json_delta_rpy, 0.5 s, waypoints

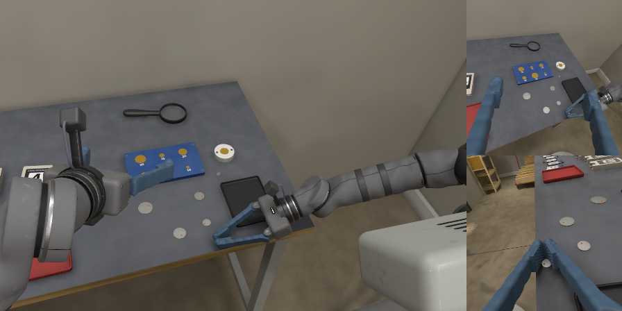R 455 49 18, 3 93 -37, 100 -3 0, 0. L 452 235 344, 71 -42 -56, -49 -87 5, 124. Camera -3 270 854, 61 -30 -73, -34 -93 10

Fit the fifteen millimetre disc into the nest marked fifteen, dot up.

{"right": {"position": {"x": -2.4, "y": -202.0, "z": -2.0}, "rotation": {"roll": -0.3, "pitch": 0.1, "yaw": 0.0}}, "left": {"position": {"x": 0.1, "y": 0.0, "z": -0.1}}}
